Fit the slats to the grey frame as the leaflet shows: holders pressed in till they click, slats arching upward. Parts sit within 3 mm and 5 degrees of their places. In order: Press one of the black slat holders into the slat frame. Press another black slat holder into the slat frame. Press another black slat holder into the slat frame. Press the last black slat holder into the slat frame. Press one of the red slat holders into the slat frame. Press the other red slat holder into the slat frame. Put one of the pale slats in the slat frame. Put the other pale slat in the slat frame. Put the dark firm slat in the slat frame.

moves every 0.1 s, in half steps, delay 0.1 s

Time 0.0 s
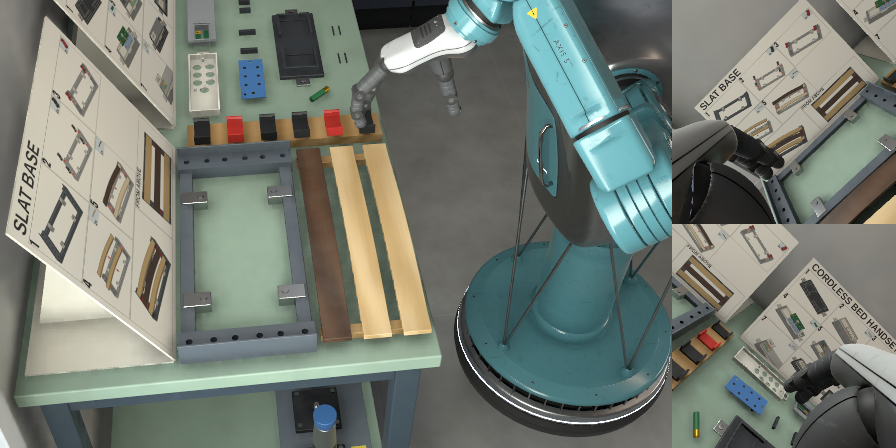C547 R518676566500600500401500490096t515488623i521606624m504606625e545651638 L525672460500600500599500510096t515512623i521394624m504394625e585665414

hold
B502503504
B508512515
B515524528
B522535541
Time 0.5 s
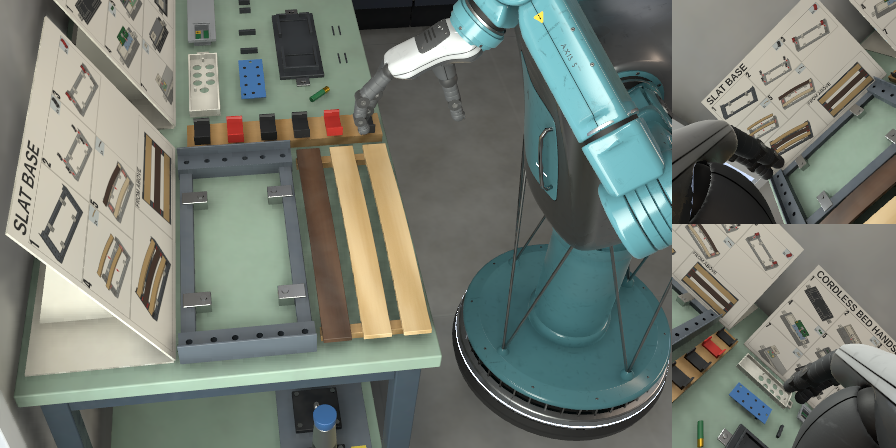C547 R515676556500600500401500485096t515488623i521606624m504606625e538651629 L526671450500600500599500515096t515512623i521394624m504394625e588665406

B526543551
B529548557
B530550559
B529549558
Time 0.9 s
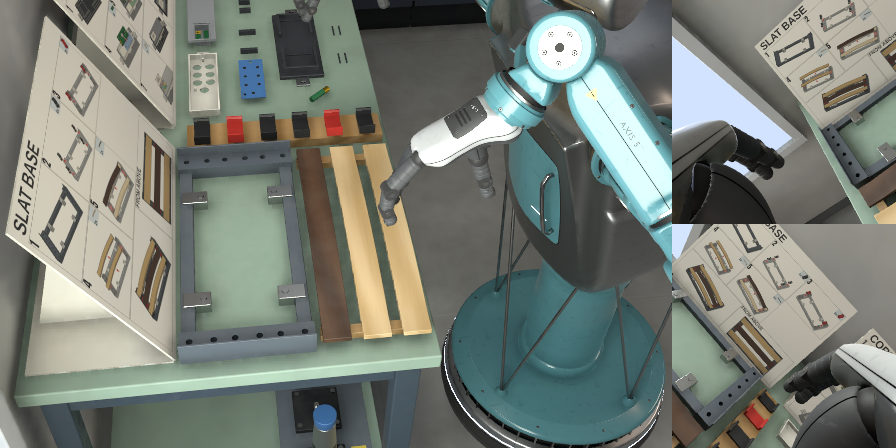C547 R504677512500600500405500468096t515488623i521606624m504606625e515651589 L534672410500600500595500531096t515512623i521394624m504394625e603665378

B527545553
B523538545
B517529535
B511517522
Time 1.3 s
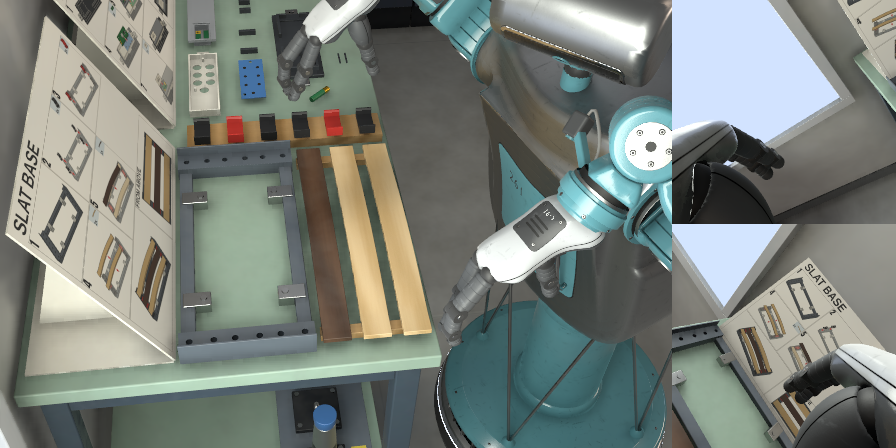C547 R502677475500600501411500455096t515488623i521606624m504606625e502651552 L546672378500600500589500545096t515512623i521394624m504394625e619665357

hold
hold
hold
hold
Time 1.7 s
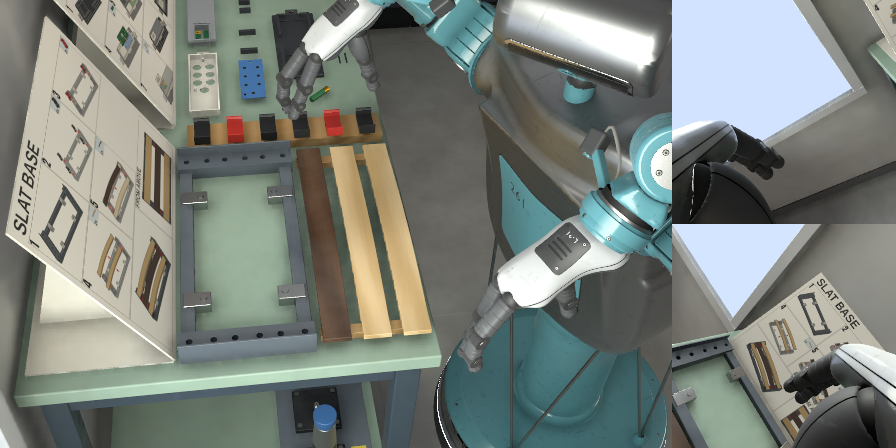C547 R502676473500600500411500454096t515488623i521606624m504606625e501651550 L547672376500600500589500546096t515512623i521394624m504394625e620665355

hold
hold
hold
hold
R500498500 L500498500
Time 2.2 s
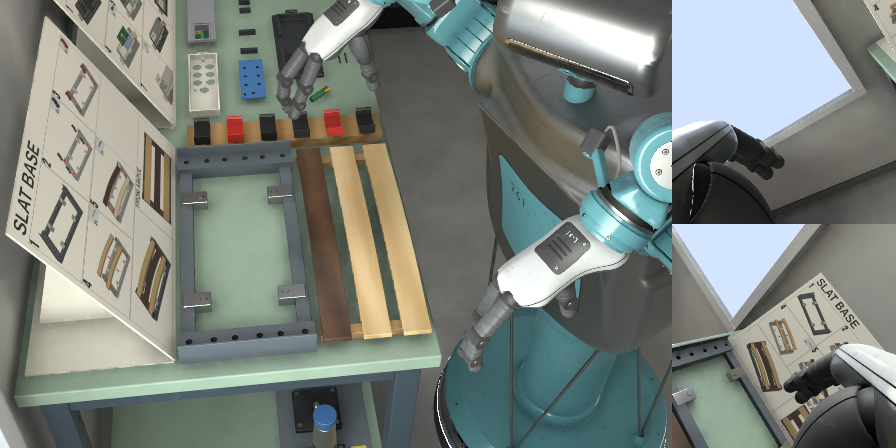C547 R502676472500600500411500454096t515488623i521606624m504606625e501651549 L547672376500600500589500546096t515512623i521394624m504394625e620665355

R502490501e494502493 L502490501e491500496
R505474503e488498487 L505474503e482496495
R504460501499500502500e492486486 L504460501e480482497
R502448501e496476487 L502448501499500502500e482472503
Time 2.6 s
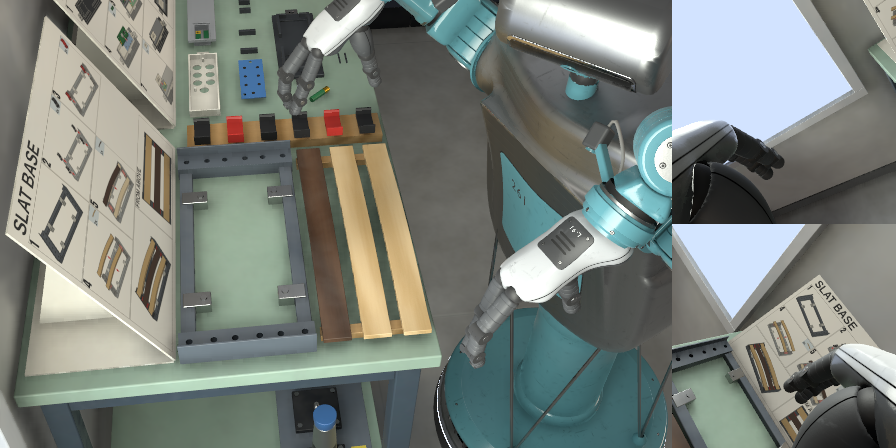C547 R503672472500600500411500454096t515488623i521606624m504606625e499650547 L548668376500600500589500546096t515512623i521394624m504394625e617663355

R502442501e499472484 L501442502e479466506
R500446500e502472487 L500446500e483464507
R499454498e504472491 L500454500e488466508
R500460500e505472495 L500460500e491468507
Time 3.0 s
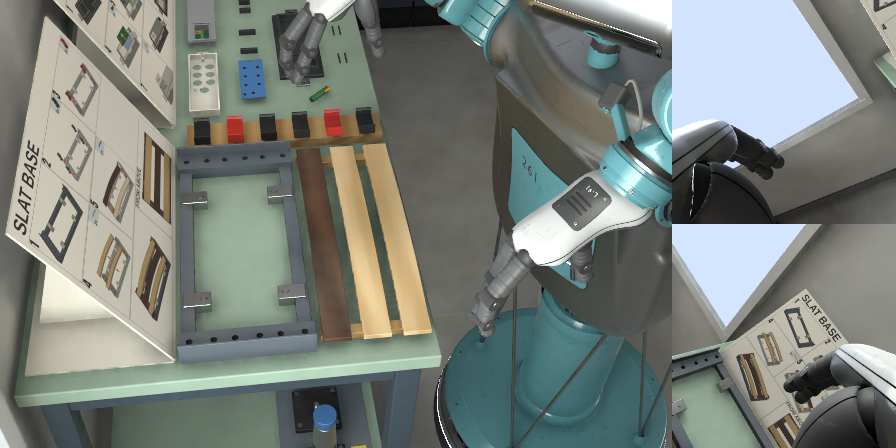C547 R503661473499600499411499454096t515488623i521606624m504606625e500644545 L548656376499600500589501546096t515512623i521394624m504394625e614656356

R500460500e505472495 L498460501e491466507
R498458499e504472493 L498458499e491466507
R498456499e504472491 L498458499e490466507
R498460499e504476491 L498462499501500498500e488470508
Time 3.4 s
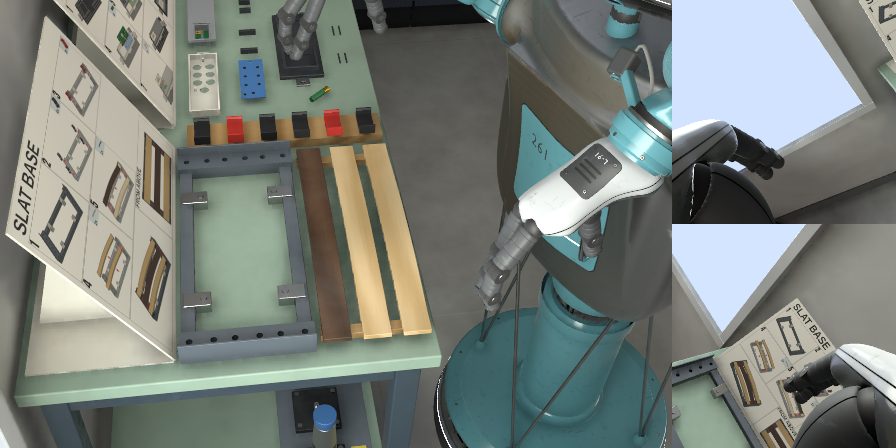C547 R503652473499600500411499454096t515488623i521606624m504606625e501638543 L548647376499600500589501546096t515512623i521394624m504394625e612649357

R496470499501500498500e501484489 L498470499e487478506
R495486497e497496488 L496484499e490488503
Re495504491 L497496497
hold
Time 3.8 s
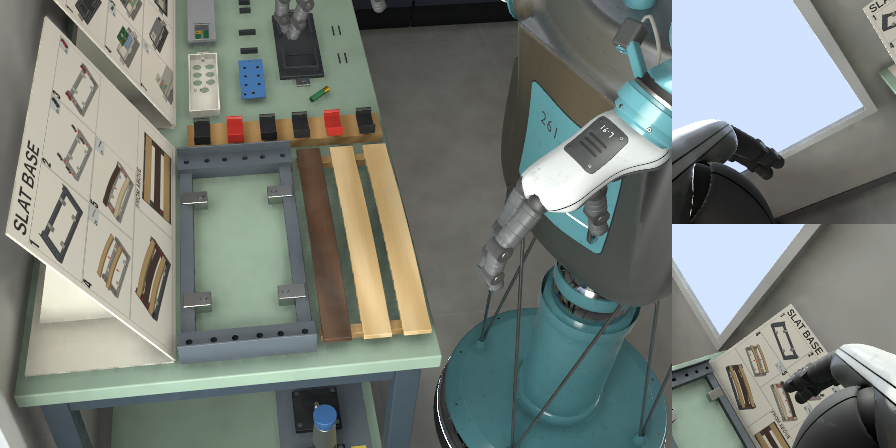C547 R502647472500600500411500454096t515488623i521606624m504606625e501637541 L548642376500600500589500546096t515512623i521394624m504394625e611646358

hold
hold
L501498502
R499502502t500502501i500498501m500497500
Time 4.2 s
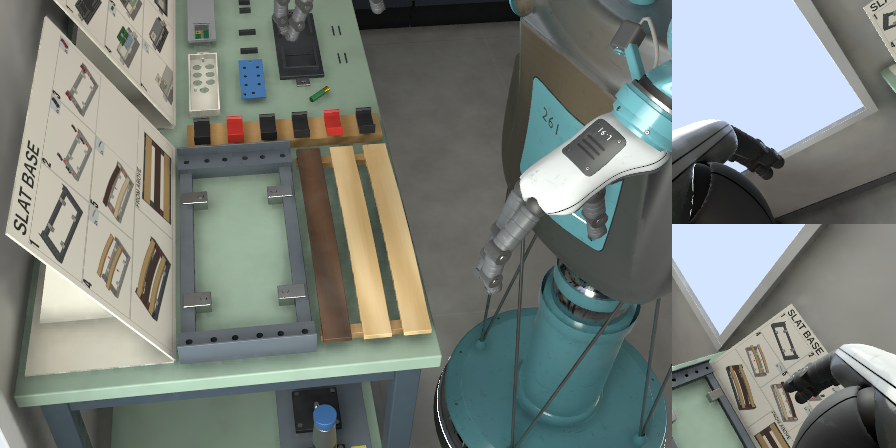C547 R502647472500600500411500454096t515488623i521606624m504606625e500637541 L547642376500600500589500546096t515512623i521394624m504394625e611646358

R490514509500494500500t500508501i500492501m500492500e498510521
R479528521500486500500t500511501i500489501m500488500e500514552
R461552538500474500500t500512500i500487500m500488500e504528588
R446572553500464500500t500512500i500489500m500488500e505558611
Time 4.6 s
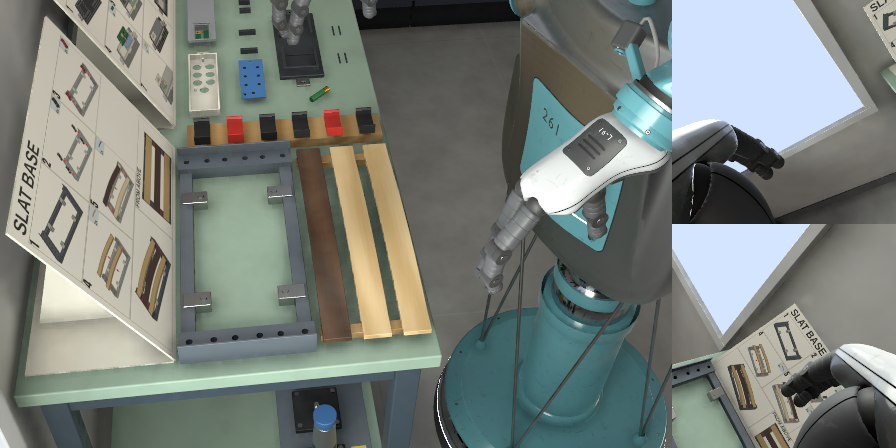C547 R499651475500600500415500448084t515497624i521596626m504597625e501640551 L547642376500600500589500546096t515512623i521394624m504394625e611646358

R438588561500458500500t500512500i500489500m500488500e511582611
R437592564498458501500t500505500i500497500m500499500e521588604
R435592564498458501500t501518499i500489499m500495499e530582591
R433590565500456500500t500504500i500497500m500496500e538564581
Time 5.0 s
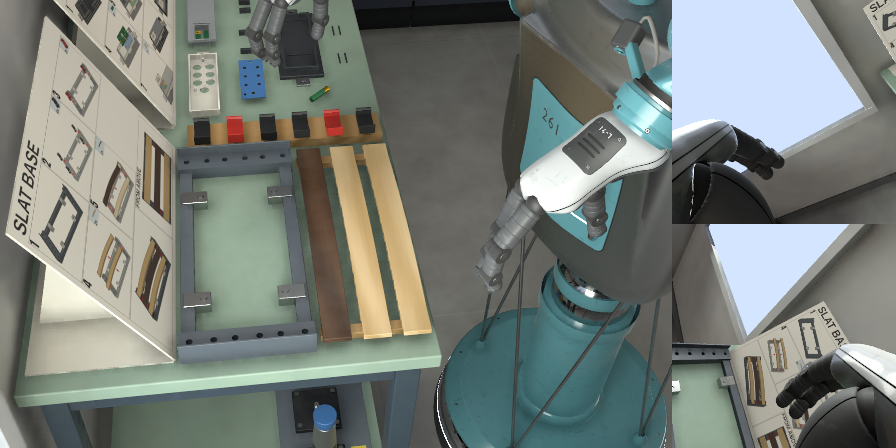C547 R486670488500600500434500425063t515508624i521585625m504587625e505658573 L547642376500600500589500546096t515512623i521394624m504394625e611646358

R433592565500456500500t500510500i500493500
R435592564500456500500t499496500i500501500m500497500
R435592564500456500500
R433592565501456502500i500502500m500499500
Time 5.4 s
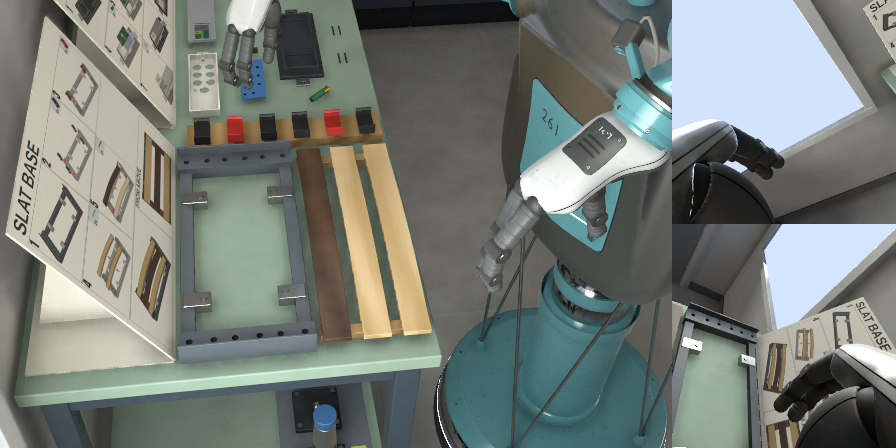C547 R472689502501600500461500408050t515516624i521580625m504582625e512667584 L547642376500600500589500546096t515512623i521394624m504394625e610646358

R433594565501456502500t500498500
R435592564501456502500
R436588562501456502500
R441582556501460502500
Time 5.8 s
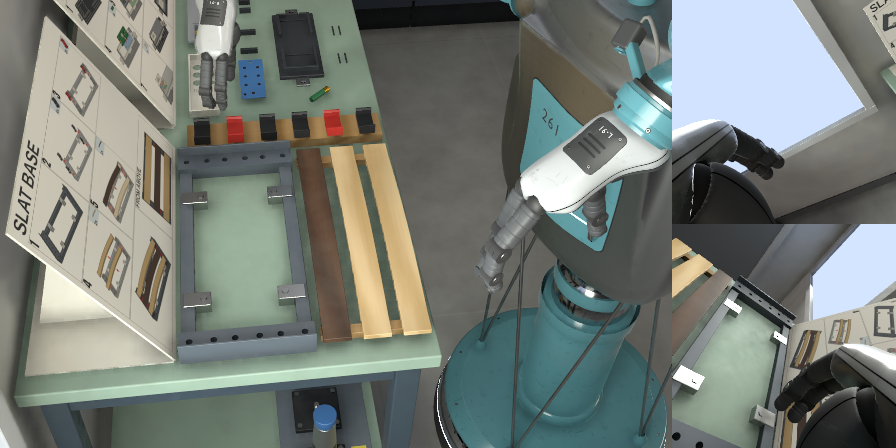C547 R458709515500600499492499400054t515513624i521581625m504581625e511673583 L547642376500600500589500546096t515512623i521394624m504394625e610646358

R458562541501470502500
R474538526502480501500
R487518512
R495506504
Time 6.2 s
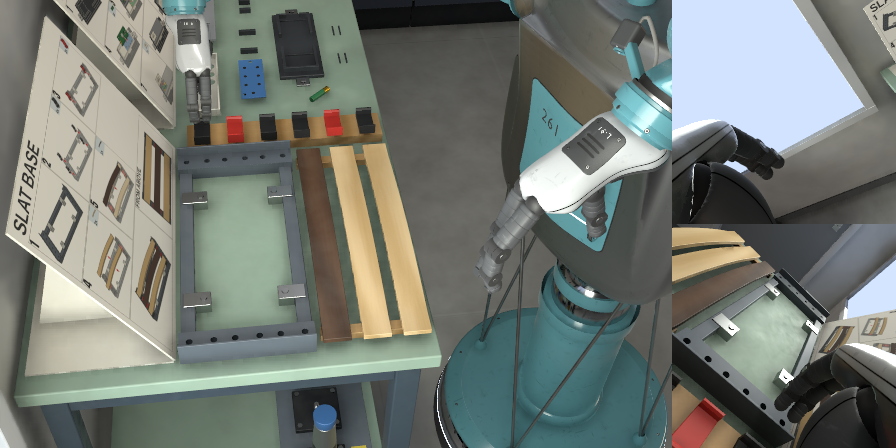C547 R450720523500600499512499401054t515512624i521581625m504581625e507676577 L547642376500600500589500546096t515512623i521394624m504394625e610646358

hold
hold
hold
R500504500
R498512501
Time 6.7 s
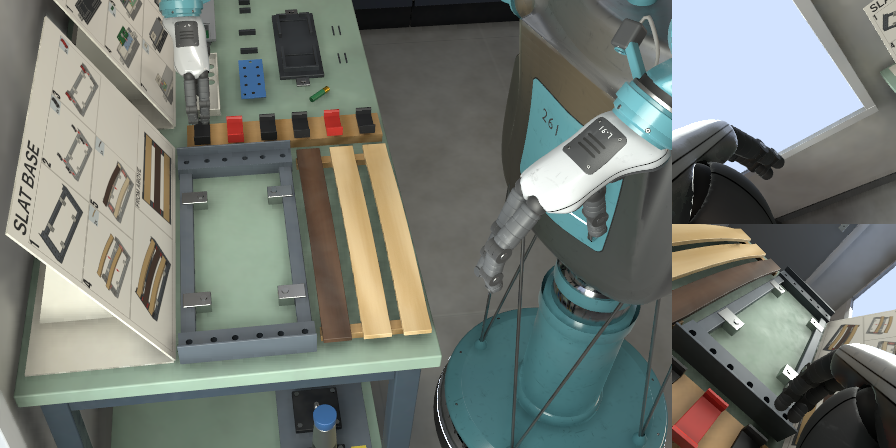C547 R450721523500600500512500401054t515512624i521581625m504581625e507676577 L547642376500600500589500546096t515512623i521394624m504394625e610646358

R498526501
R500536500e502504499
R500538500
R500536500
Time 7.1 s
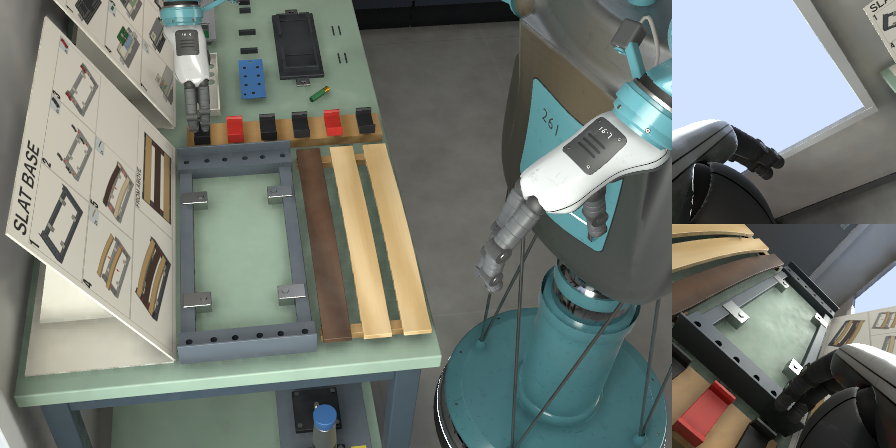C547 R450727523500600500512500401054t515512624i521581625m504581625e507678576 L547642376500600500589500546096t515512623i521394624m504394625e611646358

R499530498
R500518500
R500508500
R500502500
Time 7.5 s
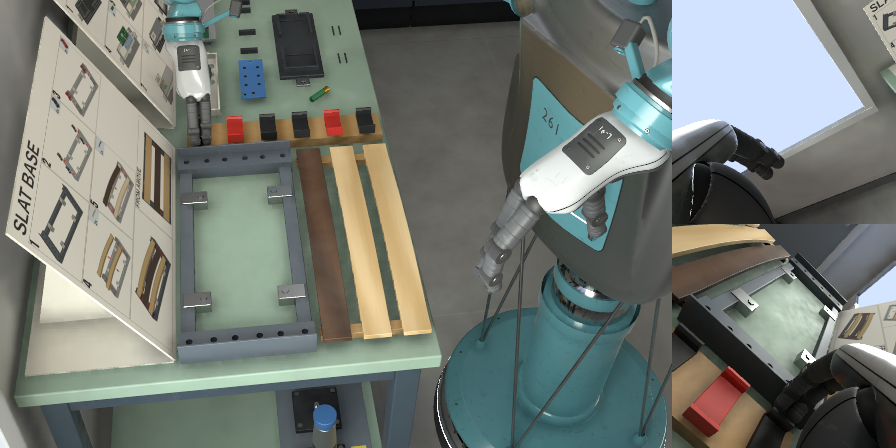C547 R450732523500600500512500401054t515512624i521581625m504581625e508679576 L547642376500600500589500546096t515512623i521394624m504394625e611646358

hold
hold
Rt500506500i500494500m500495500
Rt500512500i500489500m500489500
Rt500512500i500488500m500488500
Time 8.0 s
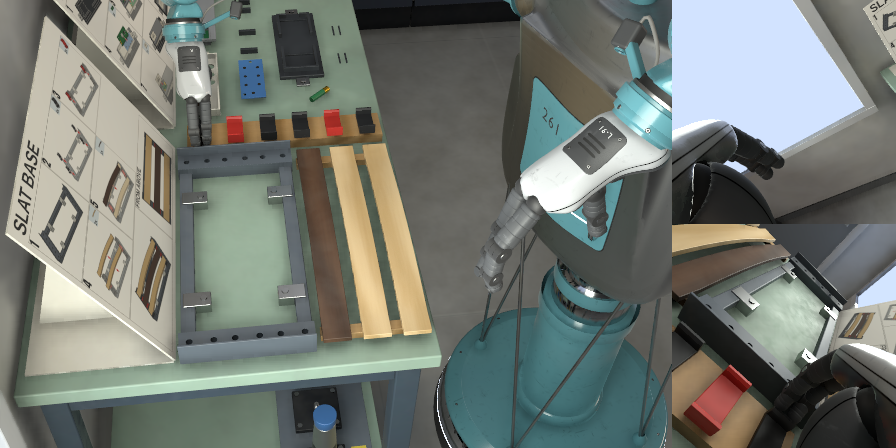C547 R450732523500600500512500401049t515515624i521579625m504579625e508679576 L548642376500600500589500546096t515512623i521394624m504394625e611646358

Rt501510499i500495499m500498499
Rt502526493i499486496m500494497
Rt504541486i499477493m500489496
R500496500t504541485i499474493m500487496
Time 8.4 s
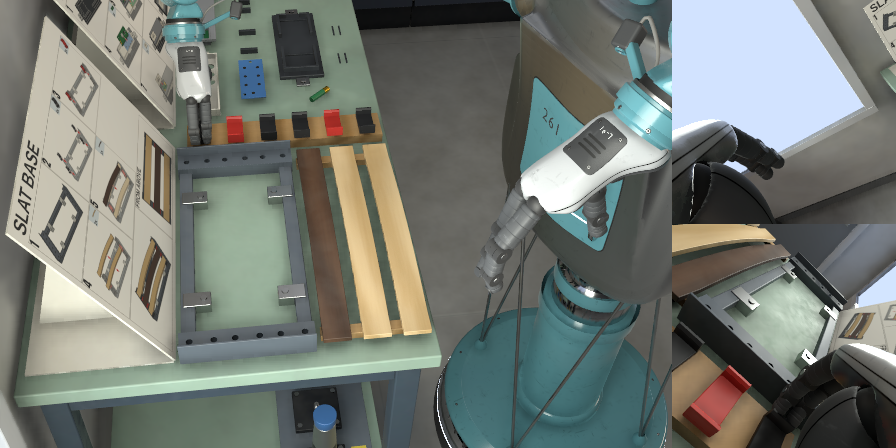C547 R450732523500600500512500401042t515519624i521576625m504576625e508679576 L547642376500600500589500546096t515512623i521394624m504394625e611646358

R500486500t504541484i499471491m501483495
R500472500
R500456500
R499450498500504500500
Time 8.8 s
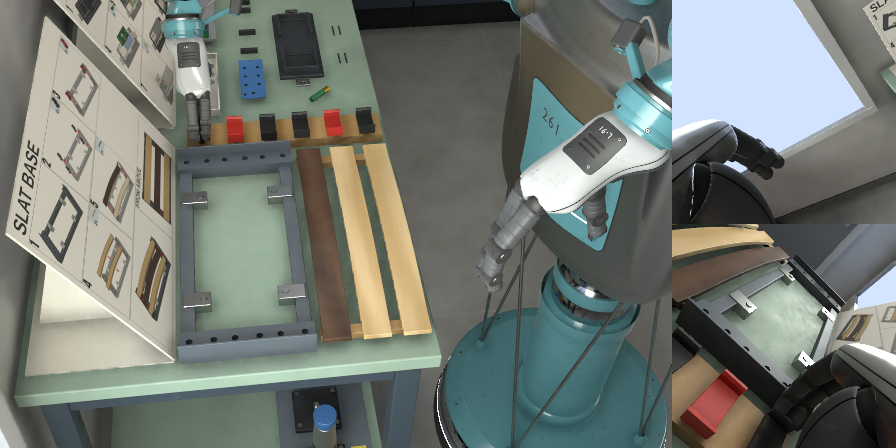C547 R450728523500600500512500401041t515520624i520576625m504576625e507678576 L547642376500600500589500546096t515512623i521394624m504394625e611646358

R500454494500512500500
R501466487500528500500
R499480482500546500500
R500492477500558500500
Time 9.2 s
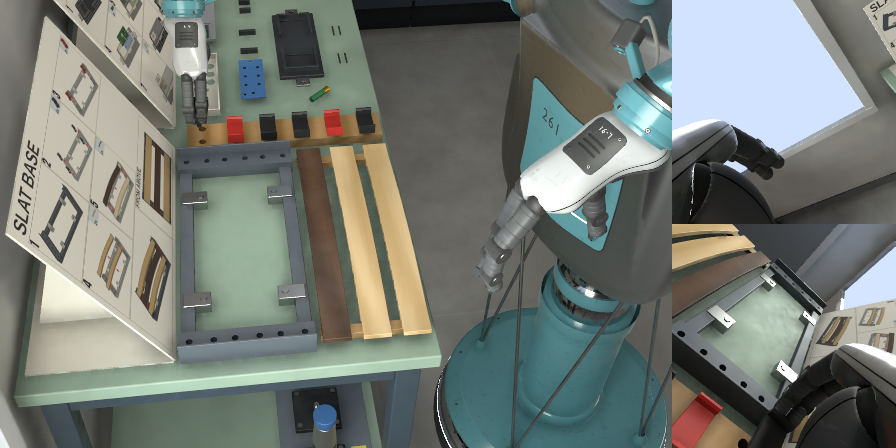C547 R450719521500600500497500400041t516520624i520576625m504576625e510675580 L547642376500600500589500546096t515512623i521394624m504394625e611646358

R501498475498564501500
R501500473498566501500
R501500473498566501500
R501500473498566501500e504488507
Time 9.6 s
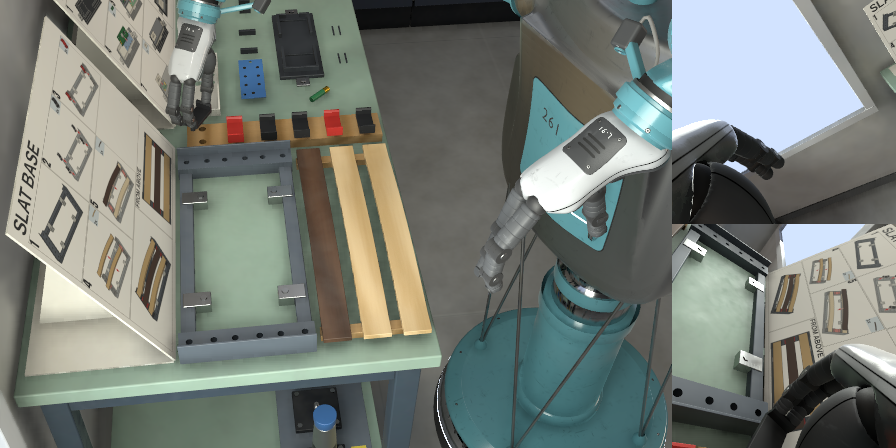C547 R450719516500600500453500412041t516520624i520576625m504576625e513674585 L548642376500600500589500546096t515512623i521394624m504394625e611646358

R501498473498566501500
R498498471498566499500t503541484
R498500471499566498500
R499500473500564500500
